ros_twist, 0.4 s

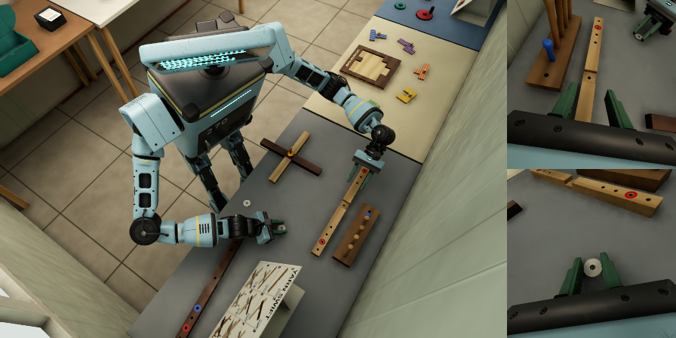R 468 -59 15, 36 73 -58, 90 -44 0, 28. L 546 261 88, 19 -75 -64, -97 -24 -1, 46. Base. Camera 764 -405 1240, -40 31 -86, 66 75 -4

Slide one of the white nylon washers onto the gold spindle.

right_twist: {linear: {x: -0.002, y: 0.002, z: 0.030}, angular: {x: 0.00, y: 0.00, z: 0.00}}
right_gripper: {position: 0.022}
left_twist: {linear: {x: 0.000, y: 0.000, z: 0.000}, angular: {x: 0.00, y: 0.00, z: 0.00}}
left_gripper: {position: 0.046}
cmd_vel: {linear: {x: 0.000, y: 0.000}, angular: {z: 0.000}}
